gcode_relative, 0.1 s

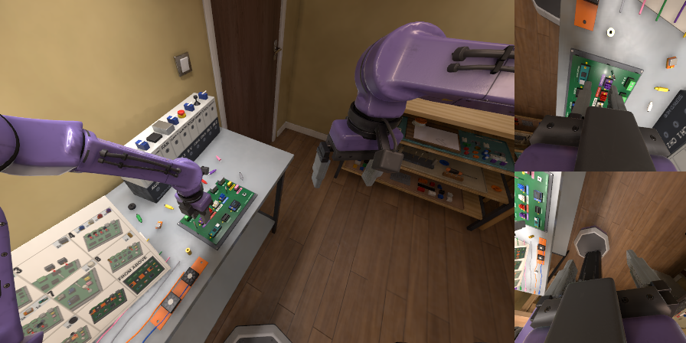R 382 -186 1241, 0 0 -100, 0 -100 0, 94. L 475 165 959, 0 0 -100, 46 89 1, 33. Base. Camera 129 -4 1545, 68 -3 -74, -5 -100 0

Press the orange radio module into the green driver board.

T2 G91 G1 X2.7 Y21.7 Z-3.9 A1.1 B-0.5 C3.3 S32.9
